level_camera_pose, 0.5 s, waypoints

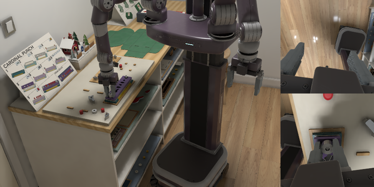R -230 979 1446, 0 100 0, -97 0 24, 24. L 334 708 1037, 0 100 0, -80 0 60, 94. Base. Camera 1048, -4 56 83, 100 7 0
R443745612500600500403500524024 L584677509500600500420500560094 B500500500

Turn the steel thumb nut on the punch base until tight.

R443745612500600500478500598000
